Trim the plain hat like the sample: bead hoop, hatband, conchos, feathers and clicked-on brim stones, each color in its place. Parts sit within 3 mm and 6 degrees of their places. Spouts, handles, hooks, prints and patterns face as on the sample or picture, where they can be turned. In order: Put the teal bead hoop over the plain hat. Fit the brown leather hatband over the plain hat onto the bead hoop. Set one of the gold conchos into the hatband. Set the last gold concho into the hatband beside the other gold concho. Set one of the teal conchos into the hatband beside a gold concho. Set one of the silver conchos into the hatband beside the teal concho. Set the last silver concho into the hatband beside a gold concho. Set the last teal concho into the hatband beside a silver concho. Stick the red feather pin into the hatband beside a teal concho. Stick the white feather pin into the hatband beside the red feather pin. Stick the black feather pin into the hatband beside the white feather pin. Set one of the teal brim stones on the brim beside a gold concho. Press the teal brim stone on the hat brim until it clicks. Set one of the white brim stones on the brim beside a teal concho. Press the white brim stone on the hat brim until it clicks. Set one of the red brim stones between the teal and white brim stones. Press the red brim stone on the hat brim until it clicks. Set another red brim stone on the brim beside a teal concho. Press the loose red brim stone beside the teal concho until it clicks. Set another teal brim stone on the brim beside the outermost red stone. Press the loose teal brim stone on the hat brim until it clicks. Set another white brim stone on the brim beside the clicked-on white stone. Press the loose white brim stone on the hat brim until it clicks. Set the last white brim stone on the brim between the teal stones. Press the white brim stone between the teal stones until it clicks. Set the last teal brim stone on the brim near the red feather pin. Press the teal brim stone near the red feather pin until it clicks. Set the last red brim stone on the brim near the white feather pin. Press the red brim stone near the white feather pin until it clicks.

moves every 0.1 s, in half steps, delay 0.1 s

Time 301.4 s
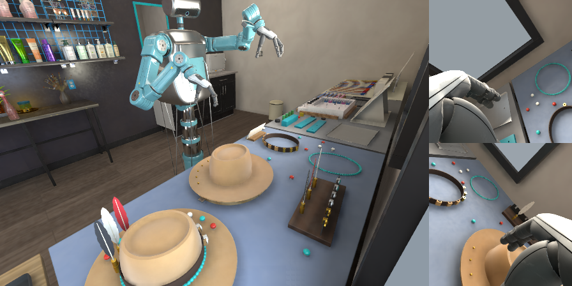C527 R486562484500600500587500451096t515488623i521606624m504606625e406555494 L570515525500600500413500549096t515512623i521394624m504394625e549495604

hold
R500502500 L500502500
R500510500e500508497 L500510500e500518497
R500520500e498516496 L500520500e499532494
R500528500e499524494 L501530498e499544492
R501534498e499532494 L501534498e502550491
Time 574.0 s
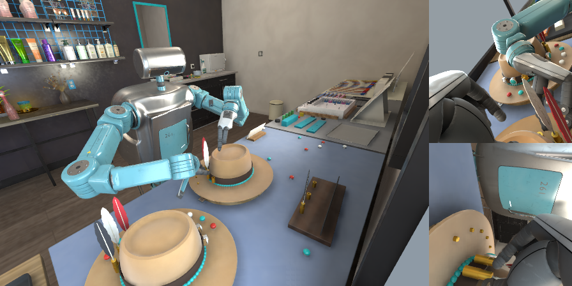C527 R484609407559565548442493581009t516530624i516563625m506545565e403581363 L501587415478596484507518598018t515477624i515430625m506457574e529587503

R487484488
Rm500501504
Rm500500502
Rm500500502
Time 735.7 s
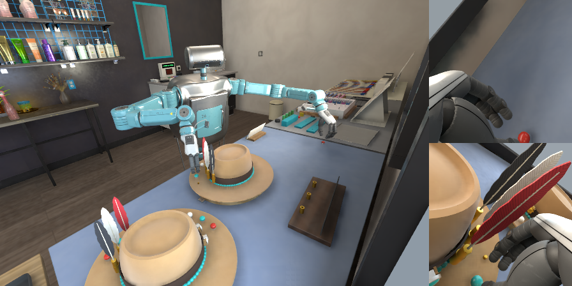C527 R474612417500600500512500401025t515527624i524567625m506567625e398565452 L648620496500600500456500590025t515473624i524434626m506433625e603573580

L499524502
L499534502
L499536502
L498532499
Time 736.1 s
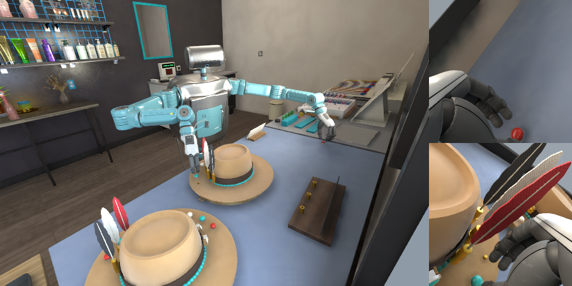C527 R474612417500600500512500401025t515527624i524567625m506567625e398565452 L648626496500600500456500590025t515473624i524434626m506433625e602575580

L500524500
L500514500
L500504500499500502500
hold
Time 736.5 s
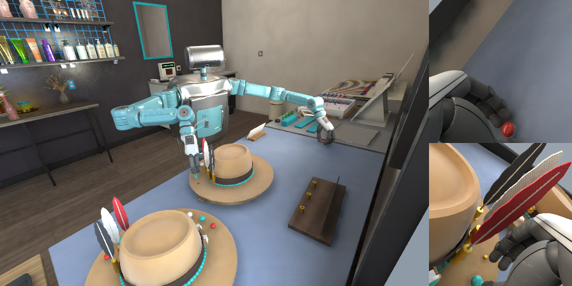C527 R474612417500600500512500401025t515527624i524567625m506567625e398565452 L648630496500600500456500590025t515473624i524434626m506433625e602577580

hold
Lt500496500i500503500m500503500
Lt500494500i500506500m500505500
hold
Lt500495500i499506500m500505500
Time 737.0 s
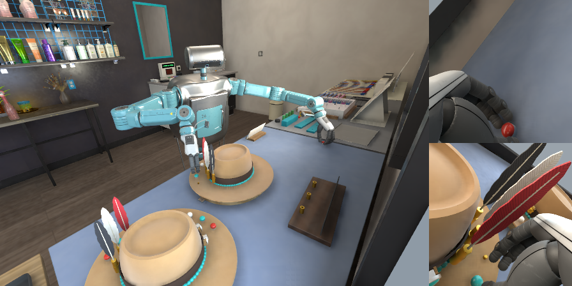C527 R474612417500600500512500401025t515527624i524567625m506567625e398565452 L648630496499600500456500590019t515470624i524437626m506436625e602577580

Lt500495500i499506500m500505500
Lt501500500i500502500m500505500
Lt501497499i500503499m500501499
Lt501491497i499504498m500502498
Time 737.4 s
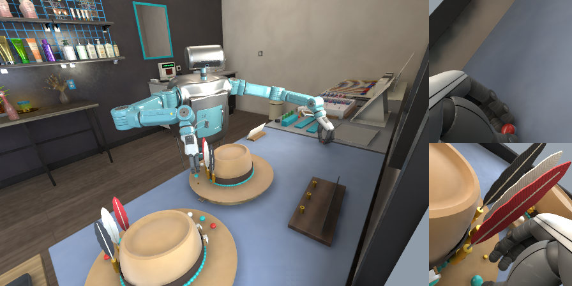C527 R474612417500600500512500401025t515527624i524567625m506567625e398565452 L648630496500600500456500590012t515468625i524441626m506441626e602577580

Lt501486496i499506498m500503498
hold
Lm500505498
Li498507498
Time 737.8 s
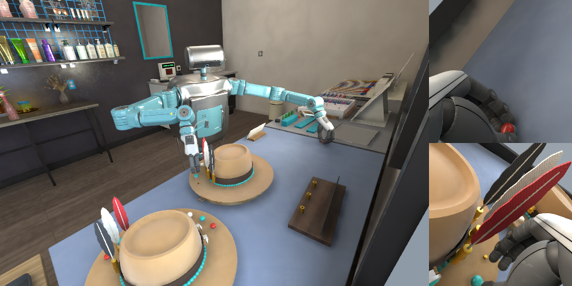C527 R474612417500600500512500401025t515527624i524567625m506567625e398565452 L648630496499600500456500590010t515466624i524441626m506440625e602577580

R498500499500502500500 L500498500
R492500491502502501500 L498484499
R479500481505502504500 L495464496500498500500
R467500470508504506500 L484444485500492500500e506470502
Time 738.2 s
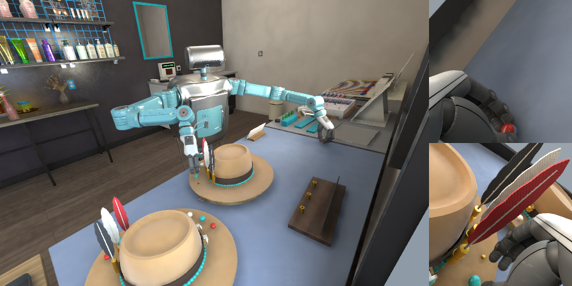C527 R473612416499600501511501401025t515527624i524567625m506567625e398565452 L648628496499600500456500590010t515466624i524441626m507440625e602577580

R461500463508506506500 L468432473500486500500
R464500468508506506500 L450422457500480500500
R474500478 L436416446500474500500t501487496i499508497
R487500488502502501500 L429414438500472500500
